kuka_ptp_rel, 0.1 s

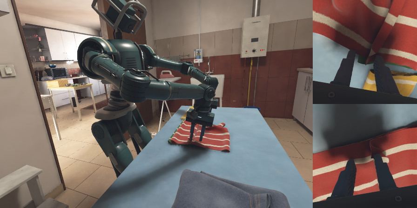R joints 69 27 -88 81 -100 85 -35, 462 -117 838, -17 0 -99, -99 0 17, 31. L joints 71 28 -92 81 82 -83 -36, 467 132 840, -16 1 -99, -99 -1 16, 31. Torso joints 434. Base. Camera 574 -763 1172, -40 88 -25, 91 40 -8

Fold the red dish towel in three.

R: PTP_REL {A1 0.08, A2 0.32, A3 -0.22, A4 0.87, A5 -1.43, A6 -1.00, A7 0.79}
L: PTP_REL {A1 -0.06, A2 0.59, A3 -0.06, A4 1.06, A5 -1.49, A6 1.24, A7 0.69}
